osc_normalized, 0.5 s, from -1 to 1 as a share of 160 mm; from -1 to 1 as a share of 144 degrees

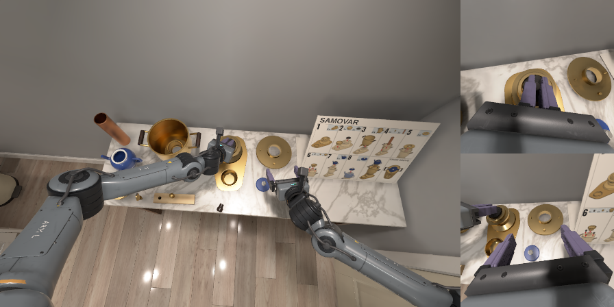R 444 -164 178, 75 15 -65, 20 -98 0, 92. L 581 39 98, 68 -26 -68, -36 -93 0, 13. Base. Head 5 69. Camera 216 4 917, 36 3 -93, 8 -100 0

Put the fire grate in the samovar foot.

[0.000, 0.000, 0.000, 0.000, 0.000, 0.000, -0.95, -0.002, 0.002, -0.135, 0.000, 0.000, 0.000, 0.99, 0.000, 0.000, 0.000, 0.000, 0.000]
